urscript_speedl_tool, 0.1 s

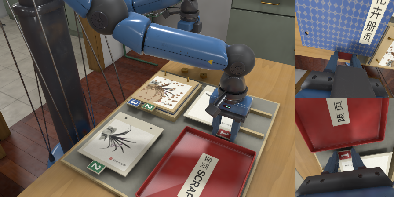R 194 523 533, 0 100 -1, -84 1 54, 39. L 136 470 940, 0 100 0, -53 0 -85, 39. Base. Camera 558, -2 60 80, 100 4 0

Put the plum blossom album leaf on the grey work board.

speedl(in_tool([0.001, -0.003, 0.009, 0.00, 0.00, 0.00]), a=5) # right
rq_move(252) # right
speedl(in_tool([0.000, 0.000, 0.000, 0.00, 0.00, 0.00]), a=5) # left
rq_move(175) # left
set_base([0.000, 0.000, 0.00])
